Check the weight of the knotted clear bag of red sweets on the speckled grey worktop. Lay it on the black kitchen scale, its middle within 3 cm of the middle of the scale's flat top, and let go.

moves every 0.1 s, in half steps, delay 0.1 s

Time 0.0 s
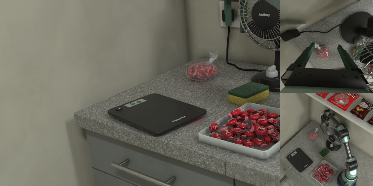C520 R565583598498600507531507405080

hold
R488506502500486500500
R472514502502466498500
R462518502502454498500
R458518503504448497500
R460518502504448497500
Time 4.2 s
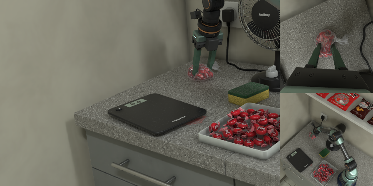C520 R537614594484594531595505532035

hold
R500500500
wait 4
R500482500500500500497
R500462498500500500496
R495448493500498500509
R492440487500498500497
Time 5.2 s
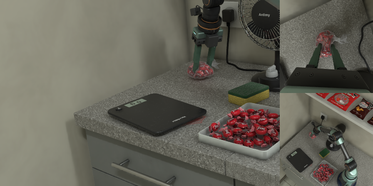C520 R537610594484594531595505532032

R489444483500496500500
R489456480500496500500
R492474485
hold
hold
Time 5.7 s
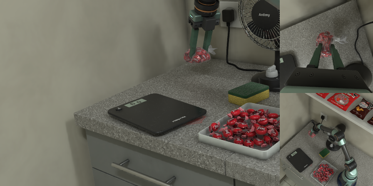C520 R534598590483594531594505535030

hold
hold
hold
hold
R486496476502494500500
R472492448502488502500
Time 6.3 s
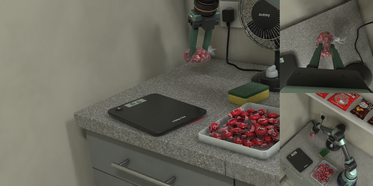C520 R534598590483594530594505535030

R460492427504486501500
R454492416505484503500
R449492409505480503500
R449494407505480503500
R449496407503478504500
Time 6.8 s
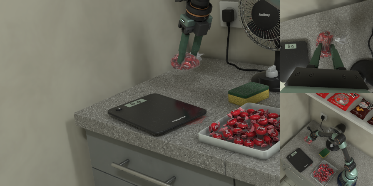C520 R523596568476592531587506550030

R447496405503478504500
R447498405503478504500
R446502403503476504500
R446508403503476504500
R447512405503476504500
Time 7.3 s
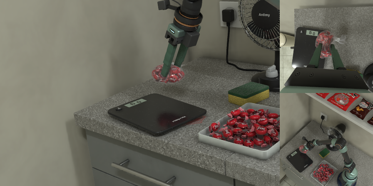C520 R509596543466590528574506567030

R452522414503478504497
R460532425503480504496
R469540442500486502509
R477542459500490502497
R486538474500494502500
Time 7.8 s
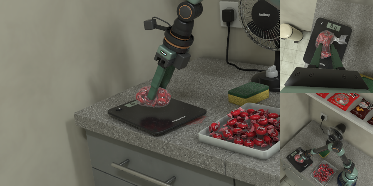C520 R499604524460588523561507579028

R491530483
R495516493
R500506498500498500500
hold
hold
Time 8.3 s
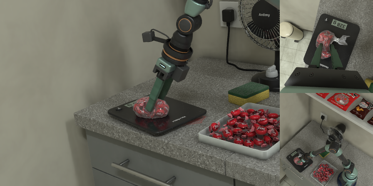C520 R498609522458588523559507581025

R500502498
hold
hold
hold
hold
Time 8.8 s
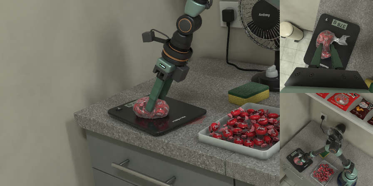C520 R498609521458588523559507581025

hold
hold
hold
hold
hold
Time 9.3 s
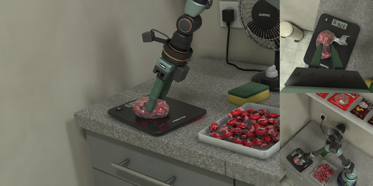C520 R498609521458588523559507581025

R500502500500500500540
R500502500500500500540
R500502500500500500540
R500500500500500500534
hold
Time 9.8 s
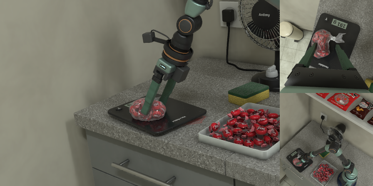C520 R498609521458588523559507581065

hold
hold
hold
R500496498
R505478495
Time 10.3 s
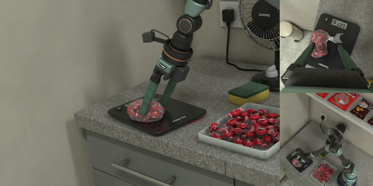C520 R498609521458588523559507581080

R513458492
R519440491
R519428491
R517426491
R515430492
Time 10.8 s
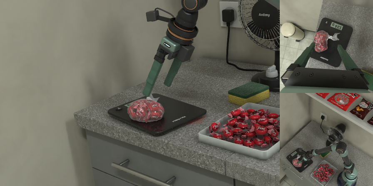C520 R501596519458588523559507581080

R511436494
R507448495
R504472497
R500492500
hold
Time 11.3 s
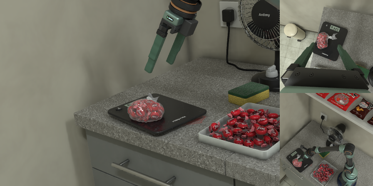C520 R504582518458588523559507581080

hold
hold
hold
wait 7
R493520493503498508500
R486540486509496517500
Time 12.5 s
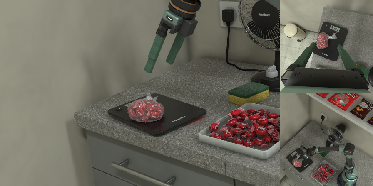C520 R504582518458588523559507581080

R481558481511494520500
R477566481512494522500
R476568490508496515500
R474564500503498508500
R475556508
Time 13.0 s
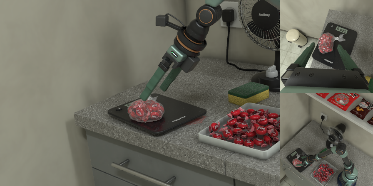C520 R498599514443578527553509584080

R479546509
R483536509
R487526506500500500460
R494516503500500500460
R498508500500500500460
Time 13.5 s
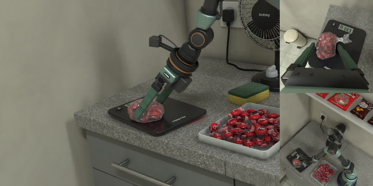C520 R493609516443577527553510584075

R500502500500500500490
R500502500500500500494
hold
hold
hold
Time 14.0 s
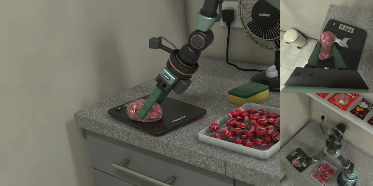C520 R493610516442577527553510584036

hold
hold
hold
hold
hold
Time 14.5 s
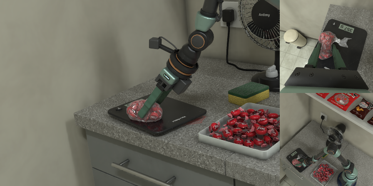C520 R493610516442577527553510584036

hold
R503478504
R505456509
R514452526500506500497
R527466542500512498509
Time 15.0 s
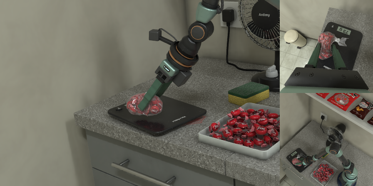C520 R494604518443577528554509584036

R525500541500512500500
R516534528500508500497
R509542517
R503532508
R503518504
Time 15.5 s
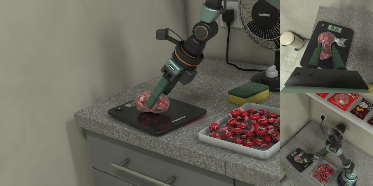C520 R498607525446578532560510580032

hold
hold
hold
hold
hold
